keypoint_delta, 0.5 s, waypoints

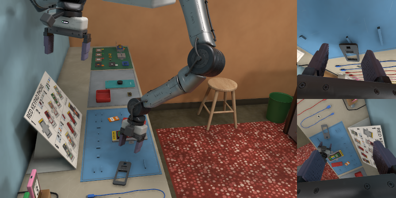R -231 254 747, -14 98 -14, -99 -13 9, 94. L -63 699 884, -22 94 -25, 87 7 -50, 65. Base. Camera 771, 1 48 88, 100 -2 0

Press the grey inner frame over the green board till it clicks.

R500500500 L472510405529512552509504494 B500500500
